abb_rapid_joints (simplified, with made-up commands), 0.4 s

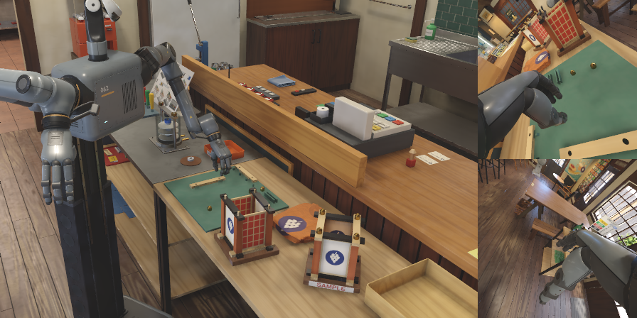R joints 74 133 -68 114 -94 71 -124, 417 -503 554, 0 0 -100, 64 -77 0, 96, tips 17 -13 122, 29 106 123, 6 107 125, -18 107 121. L joints -54 76 -14 104 14 10 36, 237 473 108, 0 0 -100, -94 34 0, 31, tips 17 -23 124, 26 -70 125, 6 -71 125, -13 -40 67. Torso joints 891. Base. Camera 1273 -1203 1149, -44 78 -45, 87 50 2
T_ROB_R: MoveAbsJ [73.7,132.8,-68.0,114.4,-93.7,71.2,-123.9], v10, fine, tool0;
T_ROB_R: g_MoveTo 96.0;
T_ROB_R: Set_thumb [16.9,-12.7,121.9];
T_ROB_R: Set_index [29.1,106.0,123.5];
T_ROB_R: Set_middle [5.6,107.0,124.6];
T_ROB_R: Set_ring [-18.0,106.8,121.1];
T_ROB_L: MoveAbsJ [-54.3,75.8,-14.0,104.0,13.8,9.8,35.7], v10, fine, tool0;
T_ROB_L: g_MoveTo 31.0;
T_ROB_L: Set_thumb [16.6,-23.3,124.0];
T_ROB_L: Set_index [25.7,-70.5,124.8];
T_ROB_L: Set_middle [5.6,-71.2,125.2];
T_ROB_L: Set_ring [-13.1,-40.0,66.6];
Set_torso [890.9];
Set_base [0.0,0.0,0.0];

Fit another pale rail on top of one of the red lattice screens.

T_ROB_R: MoveAbsJ [73.7,132.7,-68.0,114.3,-93.8,71.2,-123.8], v10, fine, tool0;
T_ROB_L: MoveAbsJ [-49.5,73.8,-25.8,90.1,8.9,25.6,27.6], v300, fine, tool0;
T_ROB_L: g_MoveTo 31.4;
T_ROB_L: Set_thumb [16.5,-23.4,124.0];
T_ROB_L: Set_index [25.3,-70.8,124.8];
T_ROB_L: Set_ring [-13.2,-39.9,66.7];
